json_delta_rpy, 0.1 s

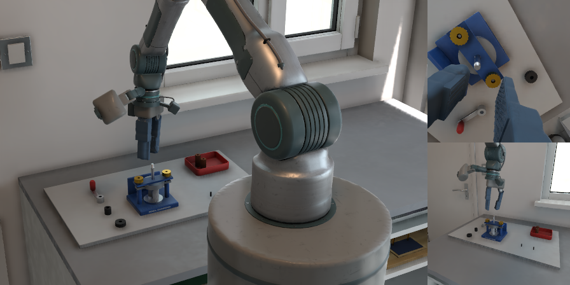R 600 64 173, -9 11 -99, -64 76 14, 32. Base. Camera -915 680 977, 80 -43 -43, -47 -88 1

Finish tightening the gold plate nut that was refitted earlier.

{"arm": {"position": {"x": -0.5, "y": -15.6, "z": -0.6}}}
